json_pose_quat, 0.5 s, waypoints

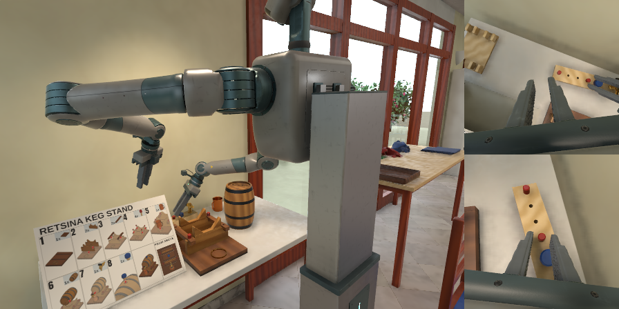R 696 136 72, 18 57 -80, 95 -30 0, 31. L 603 322 290, 39 11 -91, 48 -87 10, 25. Base. Camera -463 671 636, 77 -60 -21, -62 -78 -3
{"right": {"position": [0.696, 0.136, 0.072], "rotation": [0.186, -0.767, -0.560, -0.254], "gripper": 0.031}, "left": {"position": [0.603, 0.322, 0.290], "rotation": [0.004, -0.945, -0.252, -0.206], "gripper": 0.025}, "base": [0.000, 0.000, 0.000]}

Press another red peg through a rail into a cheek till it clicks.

{"right": {"position": [0.700, 0.147, 0.055], "rotation": [0.186, -0.767, -0.559, -0.254]}}
